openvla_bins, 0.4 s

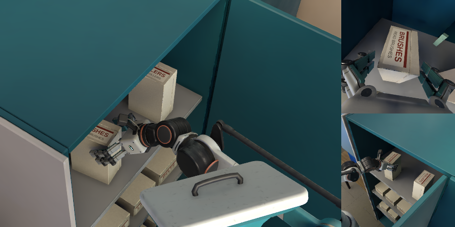R -184 78 1618, -75 12 65, 42 -67 61, 120. Camera 1453, 7 -64 -76

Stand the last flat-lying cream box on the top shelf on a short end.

171 135 107 128 128 128 255
